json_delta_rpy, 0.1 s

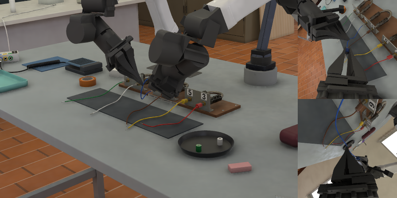R 419 -109 907, -8 78 -62, -82 30 48, 0. L 431 -36 951, -13 -83 -54, -62 49 -61, 11. Camera 1302 758 1293, -68 -65 -33, -68 73 -4

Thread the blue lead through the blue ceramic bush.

{"right": {"position": {"x": 0.3, "y": -0.2, "z": -0.2}, "rotation": {"roll": -0.1, "pitch": 0.1, "yaw": -0.2}}, "left": {"position": {"x": 0.2, "y": 0.1, "z": -0.4}, "rotation": {"roll": 0.1, "pitch": -0.1, "yaw": 0.1}, "grip": 0.10}}
